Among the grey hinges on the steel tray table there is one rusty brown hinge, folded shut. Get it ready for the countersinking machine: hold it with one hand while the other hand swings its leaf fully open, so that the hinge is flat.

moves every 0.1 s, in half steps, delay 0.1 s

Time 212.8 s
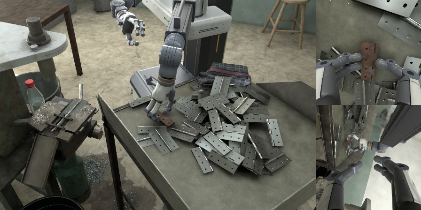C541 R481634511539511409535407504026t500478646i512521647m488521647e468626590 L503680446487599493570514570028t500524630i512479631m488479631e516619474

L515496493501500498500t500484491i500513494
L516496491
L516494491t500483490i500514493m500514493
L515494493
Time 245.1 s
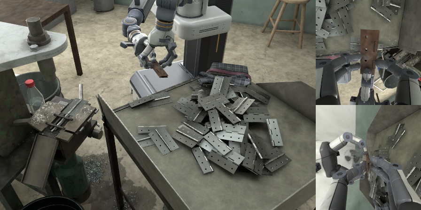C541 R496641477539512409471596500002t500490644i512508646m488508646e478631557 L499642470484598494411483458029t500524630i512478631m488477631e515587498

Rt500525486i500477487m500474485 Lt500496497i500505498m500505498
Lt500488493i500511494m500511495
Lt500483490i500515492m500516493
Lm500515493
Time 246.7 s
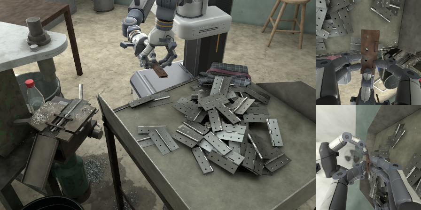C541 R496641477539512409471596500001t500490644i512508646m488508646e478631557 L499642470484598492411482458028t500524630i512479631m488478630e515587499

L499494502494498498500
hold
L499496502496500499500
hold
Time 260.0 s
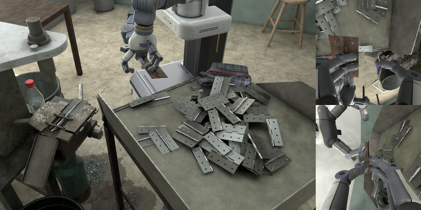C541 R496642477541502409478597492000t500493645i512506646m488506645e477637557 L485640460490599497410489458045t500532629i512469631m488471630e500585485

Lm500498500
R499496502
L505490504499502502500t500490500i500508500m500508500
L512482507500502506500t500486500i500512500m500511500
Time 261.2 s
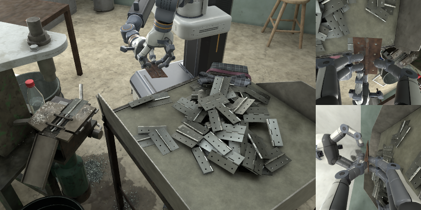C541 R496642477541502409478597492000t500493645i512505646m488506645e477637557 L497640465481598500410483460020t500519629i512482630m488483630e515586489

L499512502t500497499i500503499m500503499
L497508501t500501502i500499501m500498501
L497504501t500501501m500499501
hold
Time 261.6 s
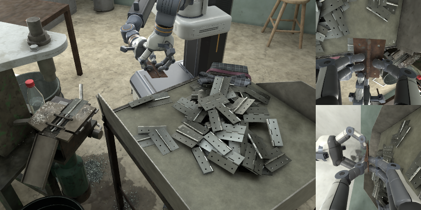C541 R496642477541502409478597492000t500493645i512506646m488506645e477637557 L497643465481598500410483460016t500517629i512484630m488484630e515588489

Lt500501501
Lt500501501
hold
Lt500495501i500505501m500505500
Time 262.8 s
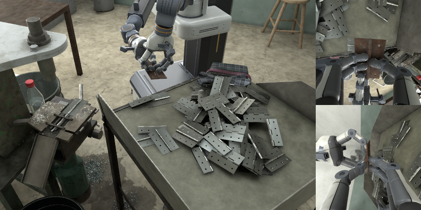C541 R496642477541502409478597492000t500493645i512506646m488506645e477637557 L497643465481598500410483460002t500510630i512491631m488491631e515588489

hold
Lt500497498m500504498
Li500504498
Lt500496498m500504498
Li500505498m500505498
Lt500495497
hold
Rt500528483i500475485 Lt500494496i500506497m500506497
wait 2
Lt500493495i500507496m500507496
hold
Lt500492495i500508496m500508496
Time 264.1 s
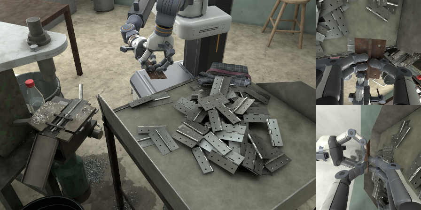C541 R496642477541502409478597492000t500493645i512505646m488505645e477637557 L497643465481598500410483460002t500510629i512492631m488492631e515588489

hold
L499496502498500499500t500491494i500509495m500508495
L499496502496498499500
L501494503496498499500
L501494503495498496500
L501494503495498496500
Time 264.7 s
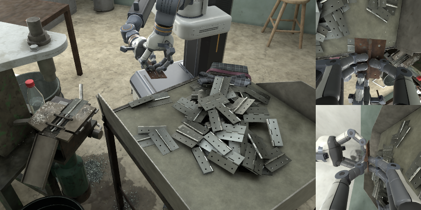C541 R496642477541502409478597492000t500493645i512505646m488505645e477637557 L497642465482598497410483460002t500510629i512492631m488492631e515587491

L499494504494498498500
hold
hold
hold
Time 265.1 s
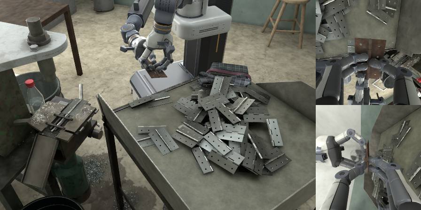C541 R496642477541502409478597492000t500493645i512505646m488505645e477637557 L497642465483598495410483459002t500510630i512492631m488492631e514587492

Rt500515493i500487494m500489495
Rt500501500i500499500m500499500
Rt500499500i500501500m500501500
Rt500498500i500502500m500503500
Rt500497499i500503499m500504499
Rt500492499i500509499m500509500
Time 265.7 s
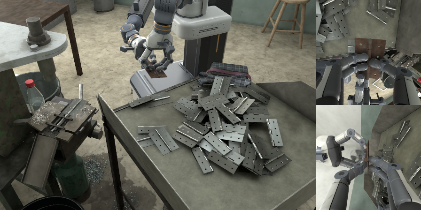C541 R496642477541502409478597492001t500490646i512508647m488508646e477637557 L497642465483598495410483460002t500511630i512492631m488492631e514587492

Rt500488500i500514500m500511501
Rt500491500i500511500
Ri500506500
Ri500501500
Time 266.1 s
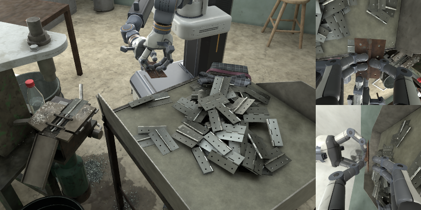C541 R497642477541502409478597492022t500480645i512520646m488518646e477637557 L497642465483598495410483459002t500511630i512492631m488492631e514587492

hold
Rm500501500
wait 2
R501498504
R497498508
R494496517 L504496495
R487496529 L509496486
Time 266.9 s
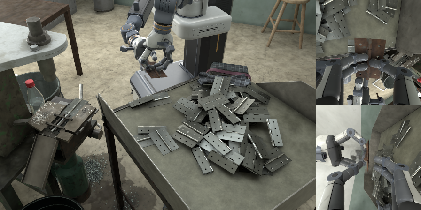C541 R496642478541502409478597492024t500479645i512520646m488520647e477637559 L497642465483598495410483459002t500511630i512492631m488492631e514587492

R480496544 L517500472499500497500
R472494560 L523506460498496495500
R467488573 L533516446495490490500
R464482583 L542526437494482481500
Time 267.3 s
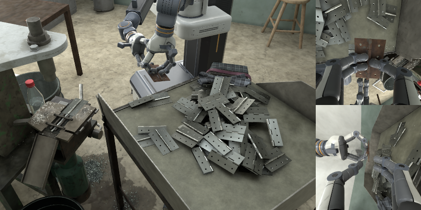C541 R491641488541502409478597492024t500479645i512520646m488520647e473636570 L501644458486599494411485458002t500511630i512492631m488492631e516589485

R463476584 L546538434493478474500
R462470580 L546544438489474471500
R469470567 L546552444488474470500
R478476549 L544556448489474472500
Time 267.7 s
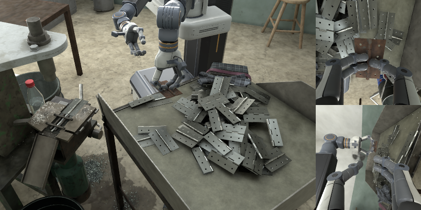C541 R484637505541502409478597492024t500479645i512520646m488520647e468632585 L511653444506599487417498444002t500511630i512492631m488492631e513597475

R487484529 L541564451490478475500
R493492514 L540568455491482478500
L534566466495488485500
R501496503 L528556476
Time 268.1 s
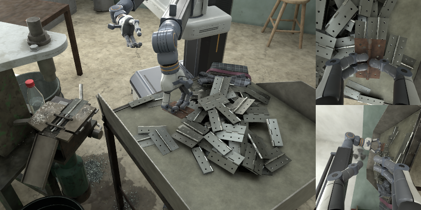C541 R481634510541502409478597492024t500479645i512520646m488520647e466630589 L520667434524596484427507432002t500511630i512492631m488492631e512611467

L518544485
L511530493498500499500
L506516496
hold
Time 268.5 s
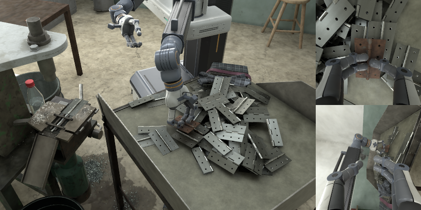C541 R481634510541502409478597492024t500479645i512520646m488520647e466630589 L523676430526595483427507432002t500511630i512492631m488492631e514617465

hold
hold
hold
L501500503
L502504501m500507496
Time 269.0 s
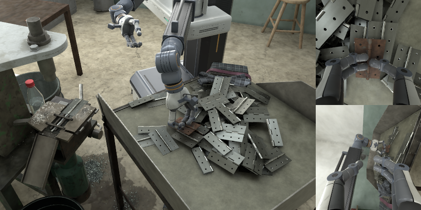C541 R481634510541502409478597492024t500479645i512520646m488520647e466630589 L523677430526595483427507432002t500511630i512492631m488492631e514618465

L503506499
hold
L502500501
hold
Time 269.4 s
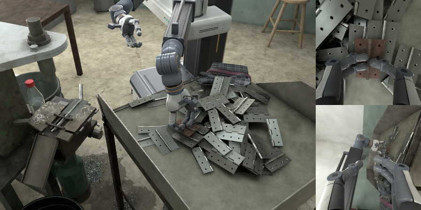C541 R481634510541502409478597492024t500479645i512520646m488520647e466630589 L524678430526595483427507432002t500511630i512492631m488492631e514619465

L499498502
L499496502
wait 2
Lt500495497i500505497m500504498
Lt500499500i500501500m500501500
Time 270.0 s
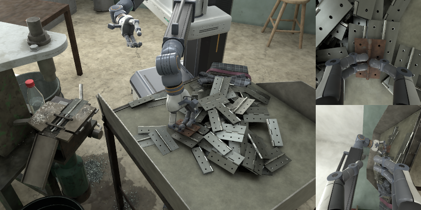C541 R481634510541502409478597492024t500479645i512520646m488520647e466630589 L524679430526595483427507432002t500511630i512492631m488492631e514619465

Lt500502500i500498500m500498500
Lt500503500i500497500m500497500
Lt500505500i500495500m500495500
Lt500510500i500489500m500489500
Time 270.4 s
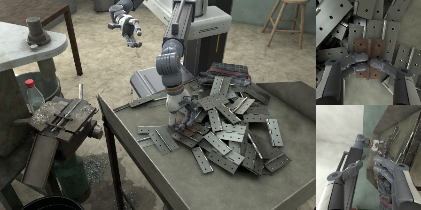C541 R481634510541502409478597492024t500479645i512520646m488520647e466630589 L524679430526595483427507432006t500513630i512490631m488490631e514619465

Lt500516500i500482500m500483500
Lt500519502i500480501m500480501
hold
hold
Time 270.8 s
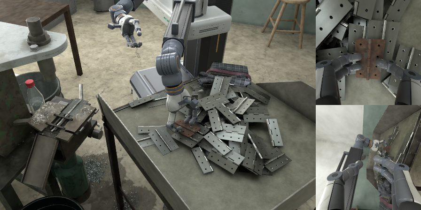C541 R481634510541502409478597492024t500479645i512520646m488520647e466630589 L524678430526595483427507432040t500529630i512472632m488472632e514619465

Lt500506501m500497500
hold
hold
hold
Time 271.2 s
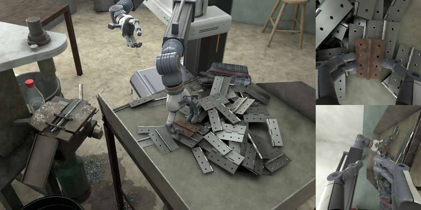C541 R481634510541502409478597492024t500479645i512520646m488520647e466630589 L524678430525595483427507432051t500535631i512467632m488467632e514619465

hold
Lt500501501
L499492502
L499484504
L495470509498500499500t500499500
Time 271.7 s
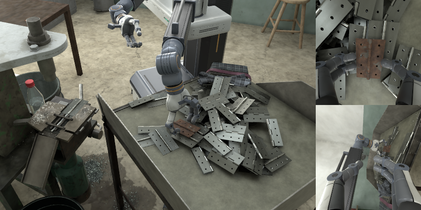C541 R481634510541502409478597492024t500479645i512520646m488520647e466630589 L524677430525595483427507432051t500536632i512467632m488467632e514618465

L492452516491500501500
L489436526485500501500
L487422536476500502500
L486420544471500502500
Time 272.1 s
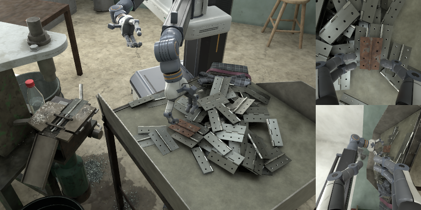C541 R481634510541502409478597492024t500479645i512520646m488520647e466630589 L521665434525593473427499431050t500535631i512467632m488467632e513609475

L489424549467500503500
L491438543471500502500
L493454536478500503500
L496470524485500501500
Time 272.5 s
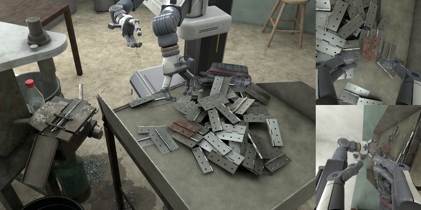C541 R481634510541502409478597492024t500479645i512520646m488520647e466630589 L519653443522586455428484433050t500534631i512467632m488467632e513602494

hold
hold
hold
hold
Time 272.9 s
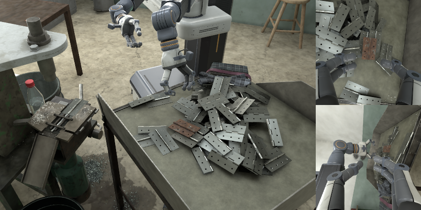C541 R481634510541502409478597492024t500479645i512520646m488520647e466630589 L519651444523585452428482433050t500534631i512467632m488467632e513602497

hold
hold
hold
hold
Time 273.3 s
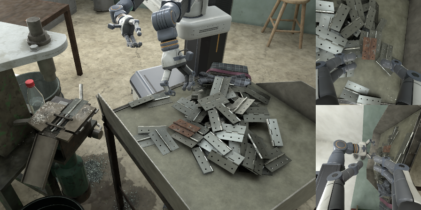C541 R481634510541502409478597492024t500479645i512520646m488520647e466630589 L519651444523585453428482433050t500534631i512467632m488467632e513602497

hold
hold
hold
hold
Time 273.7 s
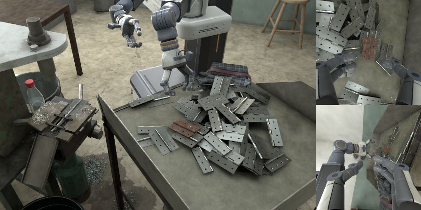C541 R481634510541502409478597492024t500479645i512520646m488520647e466630589 L519651444523585453428482433050t500534631i512467632m488467632e513602497

done
